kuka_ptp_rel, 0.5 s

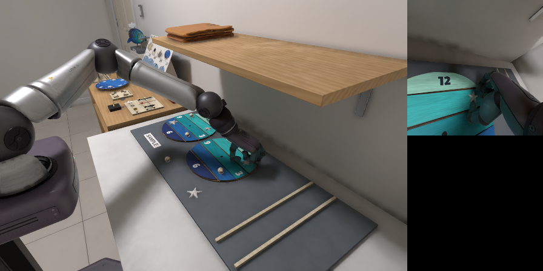R joints -41 78 -70 95 -89 -34 161, 629 -84 20, 0 0 -100, 78 -62 0, 19, tips 16 23 107, 17 71 108, 7 44 73, -10 40 63, -22 40 57. Torso joints 639. Base. Camera 224 -547 492, 41 75 -52, 86 -50 -4

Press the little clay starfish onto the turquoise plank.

GRIP(8.4)
SET_thumb({thumb_x 1.0, thumb_y 5.3, thumb_z 0.2})
SET_index({index_x 1.9, index_y -11.6, index_z 0.3})
SET_middle({middle_x -0.7, middle_y -0.2, middle_z 1.5})
SET_ring({ring_x 0.0, ring_y -0.1, ring_z 1.7})
SET_little({little_x -0.6, little_y -1.4, little_z 2.4})
